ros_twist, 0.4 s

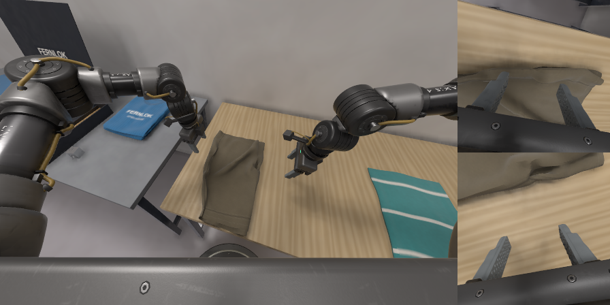R 434 -225 943, 20 17 -96, 94 -30 15, 71. L 567 127 918, 8 -14 -99, 94 -31 12, 70. Base. Head 0 52. Camera 127 0 1417, 62 0 -79, 0 -100 0

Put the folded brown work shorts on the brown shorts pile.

right_twist: {linear: {x: 0.072, y: 0.113, z: -0.089}, angular: {x: 0.23, y: 0.15, z: 0.02}}
right_gripper: {position: 0.071}
left_twist: {linear: {x: -0.015, y: -0.057, z: -0.070}, angular: {x: 0.52, y: 0.01, z: 0.04}}
left_gripper: {position: 0.070}
cmd_vel: {linear: {x: 0.000, y: 0.000}, angular: {z: 0.000}}
head: {pan: 0.00, tilt: 0.00}
